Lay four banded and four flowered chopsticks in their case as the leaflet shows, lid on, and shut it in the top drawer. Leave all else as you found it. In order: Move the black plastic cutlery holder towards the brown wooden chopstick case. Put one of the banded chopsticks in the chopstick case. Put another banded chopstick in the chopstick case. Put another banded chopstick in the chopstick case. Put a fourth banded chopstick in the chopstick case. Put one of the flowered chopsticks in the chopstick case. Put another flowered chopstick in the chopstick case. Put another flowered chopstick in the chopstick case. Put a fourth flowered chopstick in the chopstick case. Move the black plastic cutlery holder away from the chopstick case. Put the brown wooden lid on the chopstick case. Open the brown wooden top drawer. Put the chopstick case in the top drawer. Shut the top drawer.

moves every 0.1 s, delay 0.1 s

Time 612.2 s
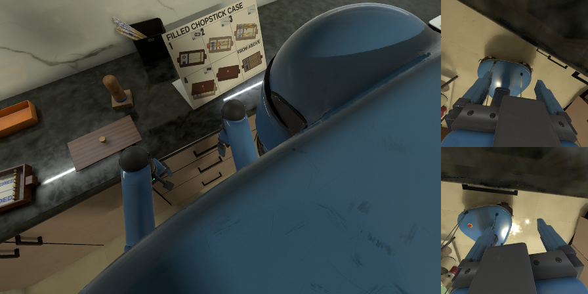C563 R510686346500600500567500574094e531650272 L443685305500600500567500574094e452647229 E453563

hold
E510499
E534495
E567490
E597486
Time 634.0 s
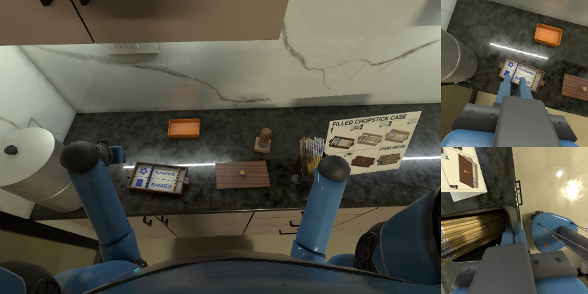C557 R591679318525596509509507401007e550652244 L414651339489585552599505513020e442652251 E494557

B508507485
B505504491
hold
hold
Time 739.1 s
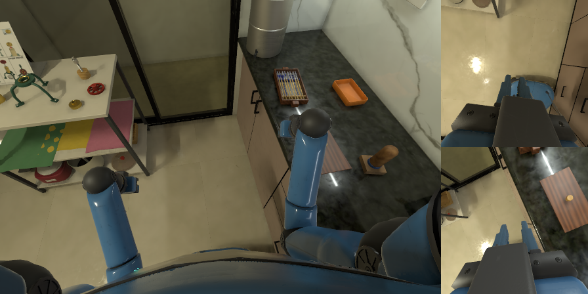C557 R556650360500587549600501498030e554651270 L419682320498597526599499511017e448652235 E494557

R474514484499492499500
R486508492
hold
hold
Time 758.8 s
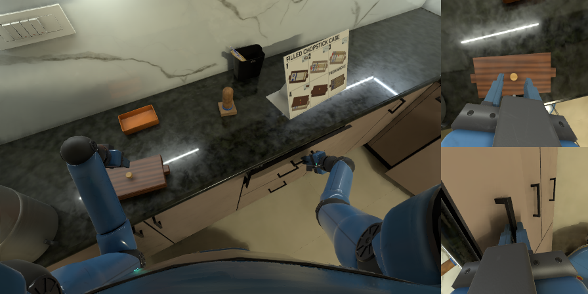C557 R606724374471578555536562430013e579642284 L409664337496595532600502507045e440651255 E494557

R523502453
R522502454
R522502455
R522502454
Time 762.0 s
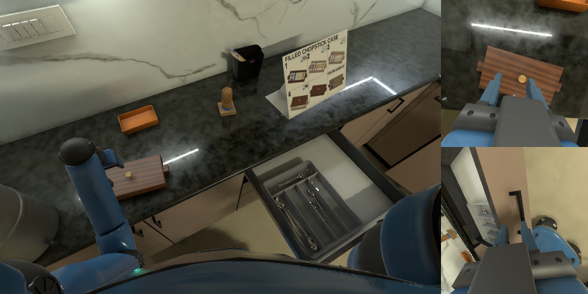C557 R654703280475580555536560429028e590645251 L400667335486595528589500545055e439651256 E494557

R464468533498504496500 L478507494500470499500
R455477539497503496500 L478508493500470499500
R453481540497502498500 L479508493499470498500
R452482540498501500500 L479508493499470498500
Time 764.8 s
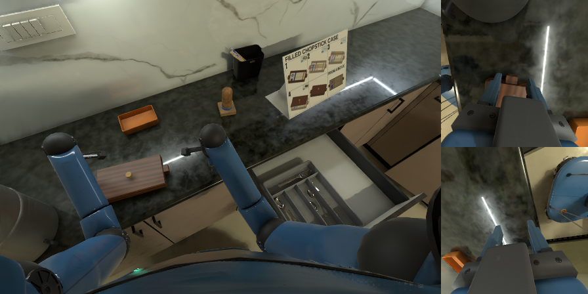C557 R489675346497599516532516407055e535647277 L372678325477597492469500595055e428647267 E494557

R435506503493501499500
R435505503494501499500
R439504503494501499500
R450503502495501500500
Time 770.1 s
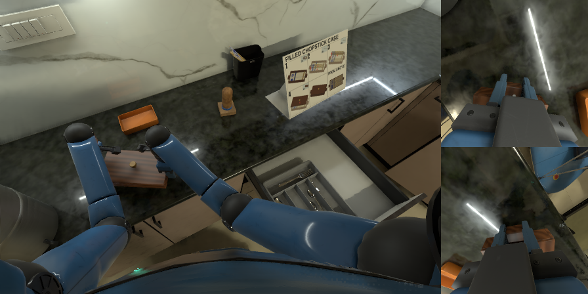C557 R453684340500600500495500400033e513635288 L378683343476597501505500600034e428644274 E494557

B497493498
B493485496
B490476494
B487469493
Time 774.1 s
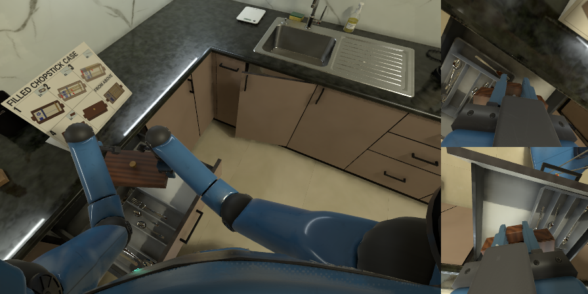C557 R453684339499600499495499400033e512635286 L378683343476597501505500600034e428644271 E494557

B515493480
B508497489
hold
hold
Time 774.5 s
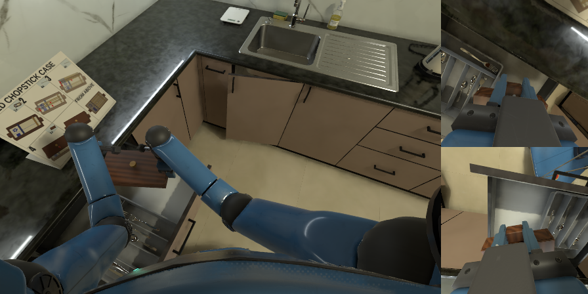C557 R452684339499600499495499400033e512635286 L377683343475597501505501600034e428644272 E494557

hold
hold
hold
hold
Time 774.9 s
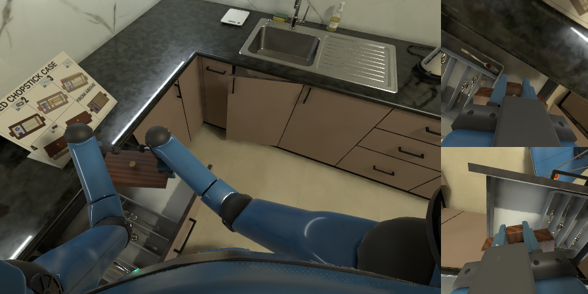C557 R453684340500600500495500400033e513635288 L378683344476597501505500600034e429644274 E494557

hold
hold
hold
R500501499 L500501499
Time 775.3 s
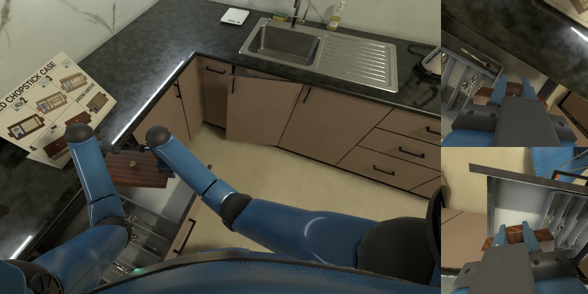C557 R453684340500600500495500400033e513635288 L378683343476597501505500600034e429644274 E494557

R501508500e500509500 L501508500e500509500
R501516500e500518500 L501516500e500518500
R500520500e500521500 L500520500e500521500
R500518500e500520500 L500518500e500520500
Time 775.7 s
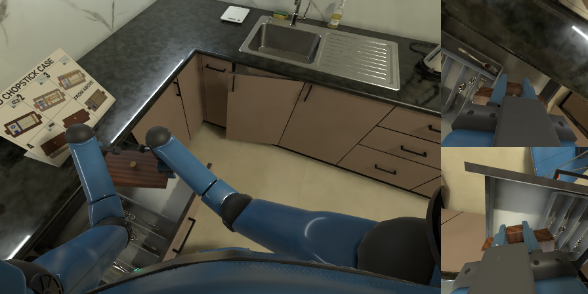C557 R453684339500600500495500400033e513634287 L378683343476597501505500600034e428643274 E494557

R500513500e500517500 L500514499e500517501
R500506499e500509500 Le500509500
hold
hold
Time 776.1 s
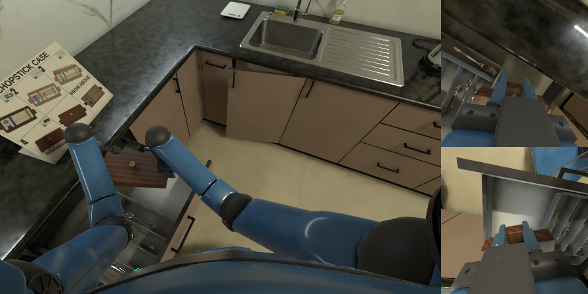C557 R453684339500600500495500400033e513635287 L378683343476597501505500600034e429644274 E494557

R501499500
hold
R500499499500501500500 L501500501500501500500
R502502495500505500500 L504502510500506500500
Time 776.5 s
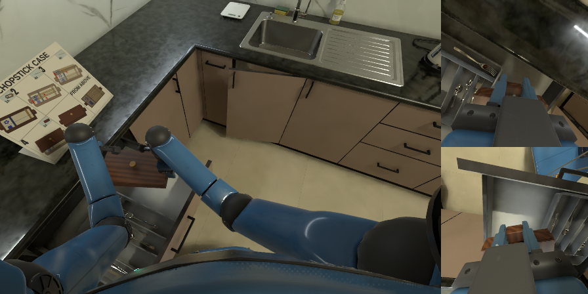C557 R453684340500600500495500400033e513635288 L378683343476597501505500600034e429644274 E494557

R504504491500511500500 L508504520500511500500
R505505489500515500500 L512505526500515500500
R505507488500516499500 L515507529500517500500
R503513488500516499500 L515513528500516499500
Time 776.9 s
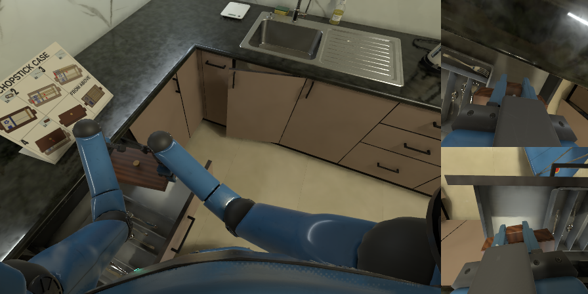C557 R455686336500600500477500403033e515637285 L381686353476597505523500597034e429643278 E494557

R501520490501514500500 L514519525500514500500
R501529494501508500500 L509528515500509500500
R500537498 L504537504
R500542499500500499500 L501542499
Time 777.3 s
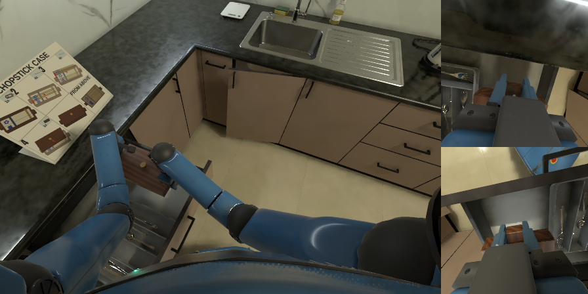C557 R455697332499600500460500408033e517640282 L386697362477597509540500592034e429641282 E494557

R500542499 L500541499
R500540500 L500540499500500499500
R501538500 L501538499
R501529500 L501528499
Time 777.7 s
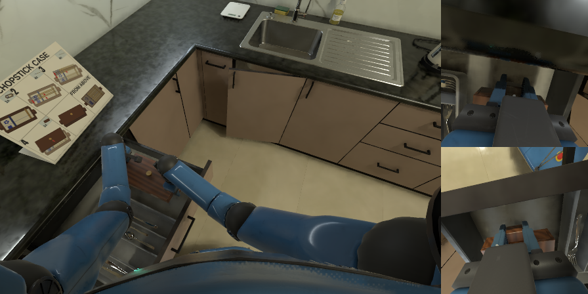C557 R455717332500600500461500408033e516639283 L386716362477597510539500592034e429640284 E494557

R501518499 L501518499
R500511499 L500511499
R500509499500500500516 L500508499500500499516
R501506500 L501504499
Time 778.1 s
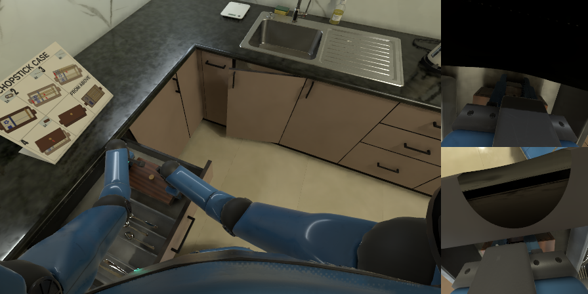C557 R455725332500600500461500408033e513636285 L386724362477597510540500592034e427637287 E494557

R500501500
R500500500500500499500
hold
hold
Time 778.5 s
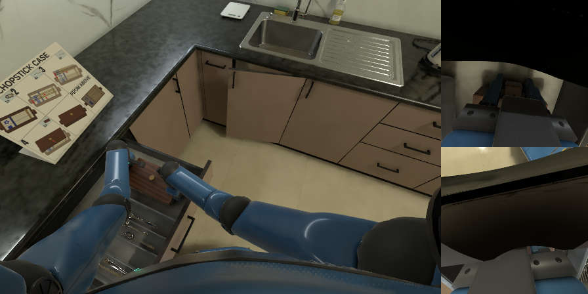C557 R455726332500600500461500408049e512635286 L386725362478597510540500592050e427637288 E494557

R501498499
R501490499 L500491499
R500481500 L500480500
R500471500 L500470500
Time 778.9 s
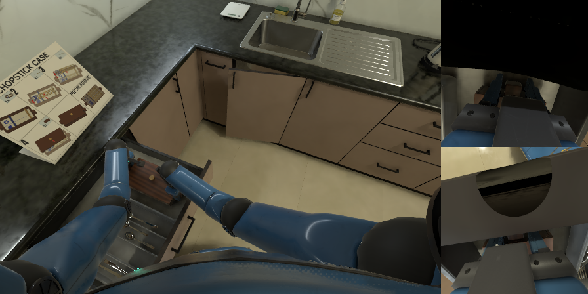C557 R455723332500600500461500408049e513636285 L386722362478597510539500592050e427638287 E494557

R500463500 L500463499
R500460500 L500461499
R501460500 L500460500
R501461499 L500460500
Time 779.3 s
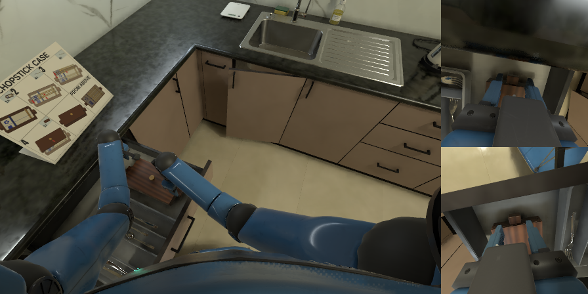C557 R455707332500600500461500408049e517639282 L386706362478597510540499592050e429641283 E494557

R500462499 L500462500
R500466500 L500467500
R500474500 L500474500
R500486500 L500486500
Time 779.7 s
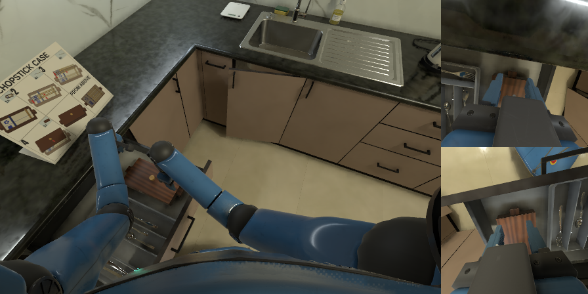C557 R455691332500600500461500408049e517640282 L386690362478597510540499592050e429641282 E494557

R500495500 L500496500
hold
R500500500
hold
hold
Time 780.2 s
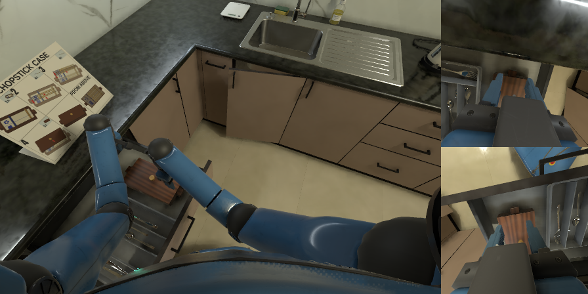C557 R455689332500600500461500408049e517639282 L386688362478597510540500592050e429640283 E494557

R510495505500494501500 L507496489500500501460
R521489511501487501500 L516492478500500501460
R534484516503480502500 L526489466500500500460
R543482519504474502500 L533486456501500500500
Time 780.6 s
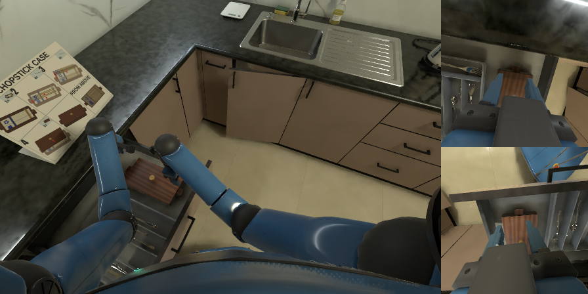C557 R462685335499600501474501403049e520641282 L391685355477597510539500592043e432643278 E494557

R549484518505471502500 L537485451501500500464
R550487517506470501500 L538485451
R550490514507470500500 L540487453501500500500
R550492510508470499500 L542490455502501500500
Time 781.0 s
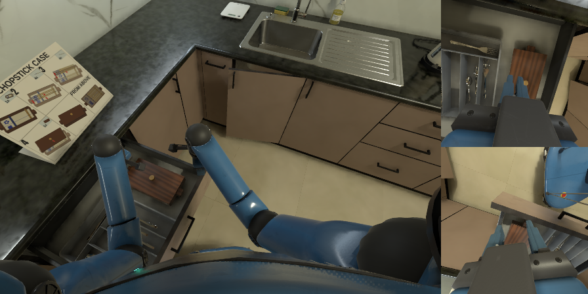C557 R483679344493599508518509402049e531645280 L407679335477597512540498592009e440651259 E494557

R550494506508470498500 L545492457503501500500
R550495503507471496500 L547494459504501500500
R551497500506470494500 L550497461504501500500
R550499497505470493500 L552501463504501499500
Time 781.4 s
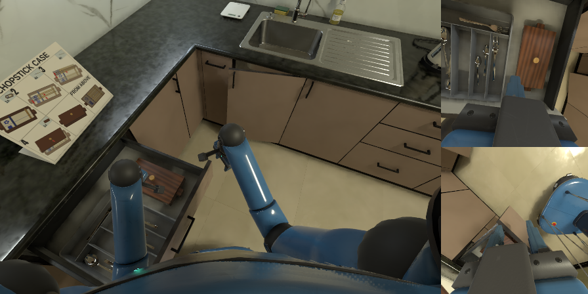C557 R505676346491598516560518422049e542650272 L428675316476595518541493591000e446652235 E494557

R548502494505470493500 L554505467503501497500
R546504491504470492500 L556508471501501496500
R545505488504471491500 L557514477499501496500
R543507486504471491500 L557521484498500497500
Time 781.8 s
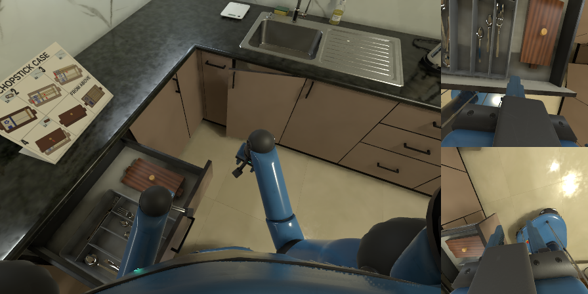C557 R527677343493598519590514459049e550652263 L452678302479595522542488590000e439650219 E494557

R540511485504471491500 L555529494496499499500
R537513484505473491500 L551535505494499501500
R529513486504479493500 L543539519494498501500
R520510490503485494500 L534540530495498501500
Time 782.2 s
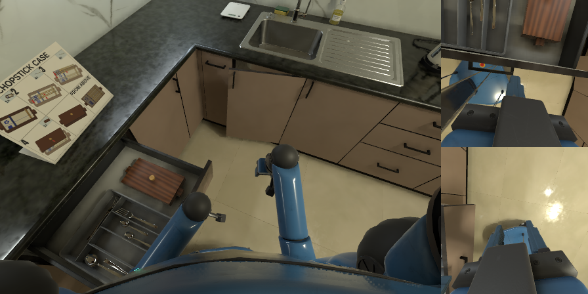C557 R544682336496597524600504500049e553652249 L475691302478596516541494591000e437651230 E494557

R510505495502492496500 L526540538496499501500
L519538542497500501500
L511531536
L503521528500500500500
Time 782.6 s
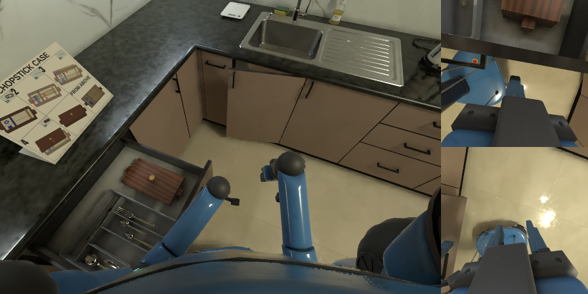C557 R548684334498597526599500511049e554652243 L485708318476596510539501592000e450652247 E494557

L494511519
R500500499 L487504512
L483501509
L480500508
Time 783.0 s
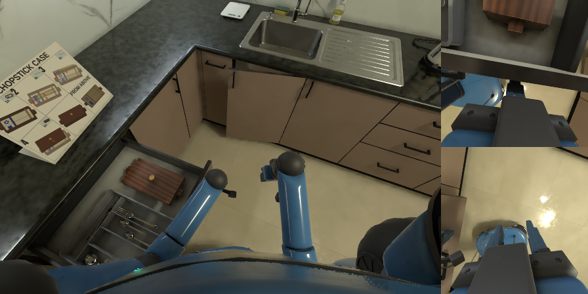C557 R548684334498597526599500511049e554652243 L481713326476596510539501592000e453651252 E494557

L474499512502500503500
L463500516503500507500
L456500520503500508500
L451499521504500509500
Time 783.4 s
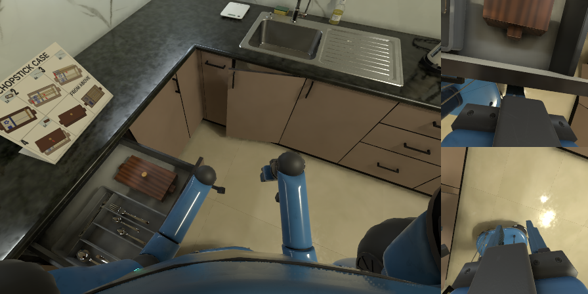C557 R548684334498597526599500511049e553652243 L468713331470595512539500592000e451652252 E494557

L450499522505500510500
L451499521505500510500
L452499521505500511500
L452499521505500511500
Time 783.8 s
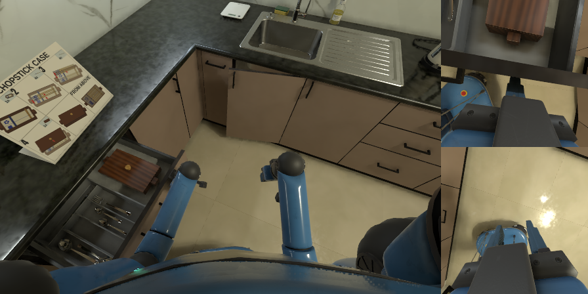C557 R548684334498597526599500511049e554652243 L446713341457588518539500592000e450651253 E494557

L452499521505500511500
L452499521505500511500
L452499521504500510500
L452499521504500510500
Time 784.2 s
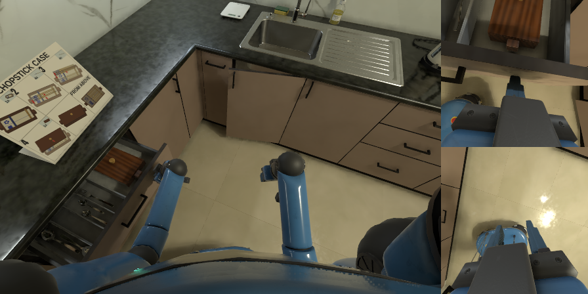C557 R548684334498597526599500511049e554652243 L425713350443578524539500592000e448651257 E494557

L453499521505500511500
L455500520505500510500
L460500518504500508500
L465499515503500506500
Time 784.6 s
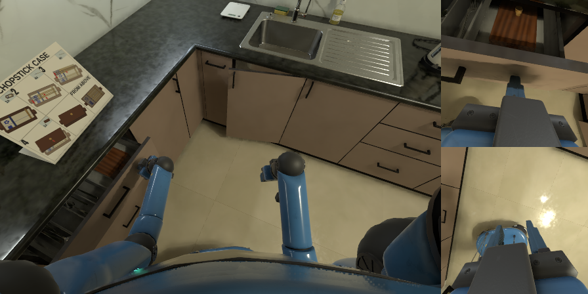C557 R548684334498597526599500511049e554652243 L404713359431567529539500592000e446649265 E494557

L469499514502500505500
L470500513502500505500
L471500513502500504500
L472500512502500503500
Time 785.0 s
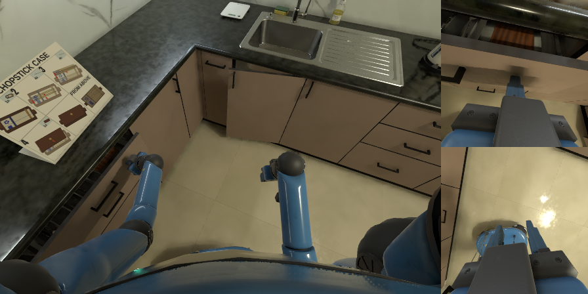C557 R548684334498597526599500511049e553652243 L389713365426560531539500592000e442647273 E494557

L478500509501500502500
L486500506
L490500504
L491499504
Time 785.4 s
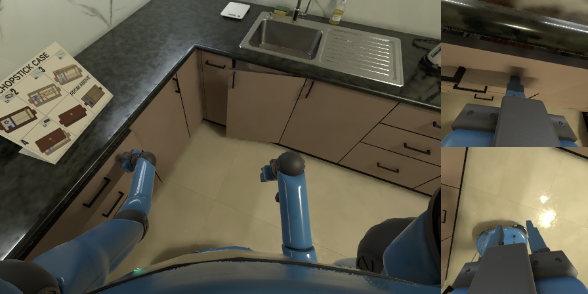C557 R548684334498597526599500511049e554652243 L381713369425557532539501592000e439644279 E494557

L491499504
L491500504
L491500504
L492500503
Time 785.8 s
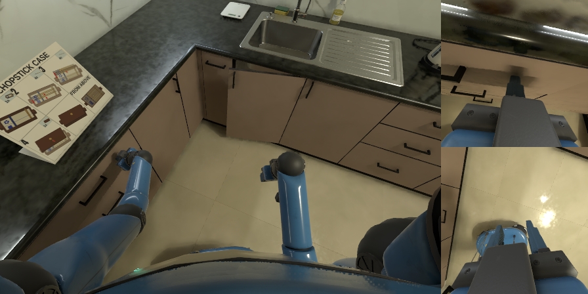C557 R548684334498597526599500511049e554652243 L377713370425557532539500592000e437642282 E494557

L495500502
hold
hold
hold
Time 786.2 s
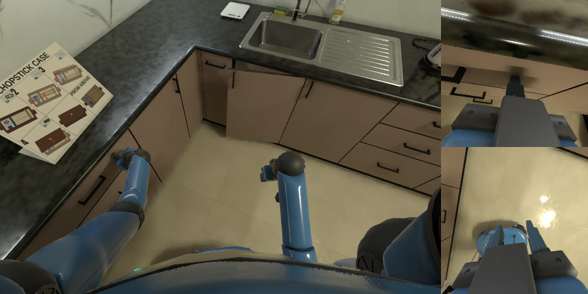C557 R548684334498597526599500511049e553652243 L375713371425558532539501592000e435641284 E494557

hold
hold
R499500501
hold
hold
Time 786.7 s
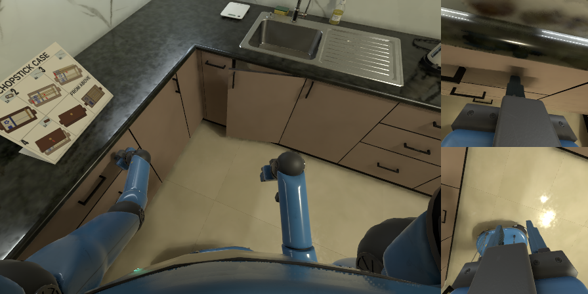C557 R548684335498597526599500511049e553652244 L375713371425558532539501592000e435641284 E494557

hold
L506495498501500501540
L515490494
L524486489
L530482487
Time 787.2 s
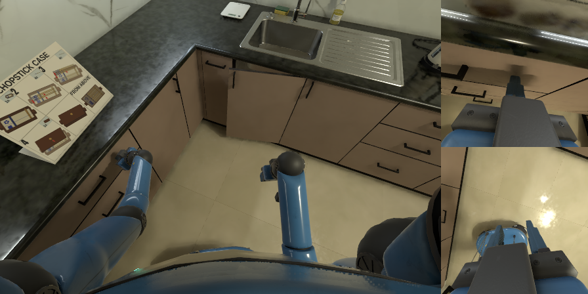C557 R548684334498597526599499511049e554652243 L379711369424557532539500592000e438643280 E494557

L533481485
L533481486
L532481486500500500500
L531482487
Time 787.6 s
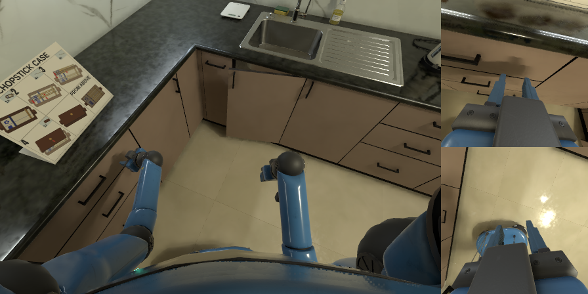C557 R548684335498597526599500511049e553652244 L392703364424557532539500592040e443648268 E494557

L526485489500500500500
L520489491
L511494495
hold
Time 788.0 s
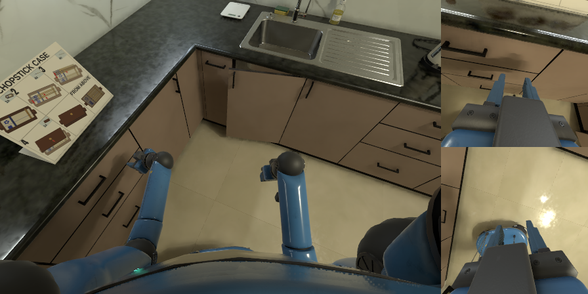C557 R548684335498597526599500511049e554652244 L404696359425557533539500592040e446650261 E494557

L500500500
hold
hold
hold
